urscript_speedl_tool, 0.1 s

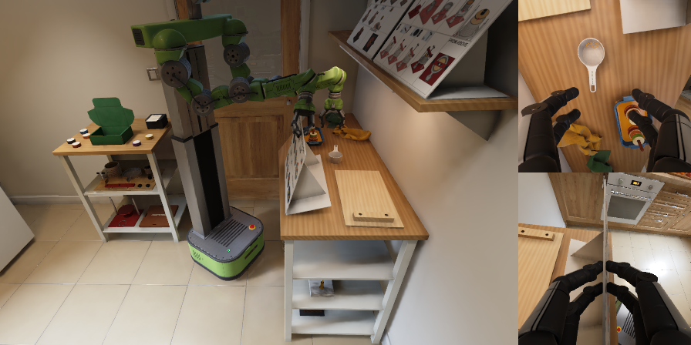R 154 525 1083, -18 73 -66, -98 -20 5, 0, tips 18 -6 145, 18 8 146, -18 8 146, -18 -5 146. L 358 624 1385, 0 100 0, -96 0 27, 75, tips 19 46 147, 18 -45 147, -18 -45 147, -18 45 147. Base. Camera 1662, -3 55 83, 100 5 0

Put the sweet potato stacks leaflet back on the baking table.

speedl(in_tool([0.000, -0.093, 0.006, 0.28, -0.05, -0.24]), a=5) # right
rq_move(255) # right
set_thumb([0.000, 0.000, 0.000]) # right
set_index([0.000, 0.000, 0.000]) # right
set_middle([0.000, 0.000, 0.000]) # right
set_ring([0.000, 0.000, 0.000]) # right
speedl(in_tool([0.000, 0.000, 0.000, 0.00, 0.00, 0.00]), a=5) # left
rq_move(103) # left
set_thumb([0.000, 0.000, 0.000]) # left
set_index([0.000, 0.000, 0.000]) # left
set_middle([0.000, 0.000, 0.000]) # left
set_ring([0.000, 0.000, 0.000]) # left
set_base([0.000, 0.000, 0.00])
